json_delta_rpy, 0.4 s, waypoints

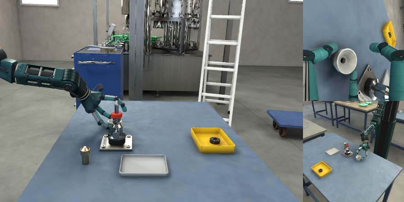R 654 73 45, 80 -4 -60, 26 -88 40, 76, tips 0 -46 153, 41 23 153, -40 23 153. Base. Camera 646 -929 416, 14 95 -28, 99 -14 3

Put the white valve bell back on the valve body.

{"arm": {"position": {"x": 0.1, "y": -0.2, "z": -0.2}, "rotation": {"roll": 0.0, "pitch": 0.1, "yaw": 0.0}, "grip": 0.44, "thumb": {"thumb_x": 0.0, "thumb_y": 9.0, "thumb_z": 0.0}, "index": {"index_x": 0.6, "index_y": 0.2, "index_z": 0.0}, "middle": {"middle_x": 7.0, "middle_y": -4.0, "middle_z": 0.0}}, "base": {"forward": 0.2, "left": 0.0, "turn_left": 0.0}}
